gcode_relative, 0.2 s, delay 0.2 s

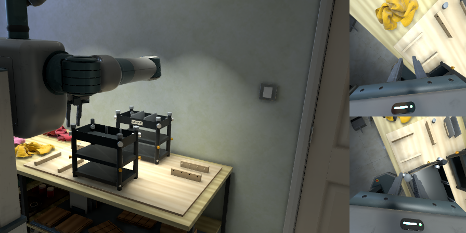R 440 164 1072, 13 23 -97, 87 -50 0, 35. L 466 420 1014, 0 0 -100, 82 -57 0, 34. Base. Camera -626 -879 1511, 87 41 -26, 44 -90 5

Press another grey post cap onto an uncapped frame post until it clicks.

T1 G91 G1 X1.6 Y3.2 Z9.9 A0.3 B-0.6 C0.5 S35.2
